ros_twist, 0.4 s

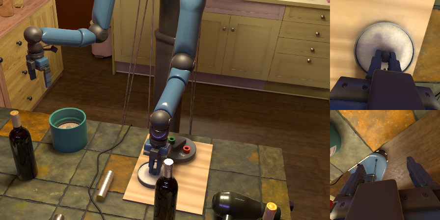R 465 -326 186, 0 0 -100, 0 -100 0, 94. L 494 344 43, 16 5 -99, 30 -95 0, 19. Base. Camera 1361 918 1072, -69 -43 -58, -56 82 5

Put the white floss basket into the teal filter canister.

right_twist: {linear: {x: 0.000, y: 0.000, z: 0.000}, angular: {x: 0.00, y: 0.00, z: 0.00}}
right_gripper: {position: 0.094}
left_twist: {linear: {x: 0.004, y: -0.040, z: 0.049}, angular: {x: 0.00, y: 0.00, z: -0.11}}
left_gripper: {position: 0.000}
cmd_vel: {linear: {x: 0.000, y: 0.000}, angular: {z: 0.000}}
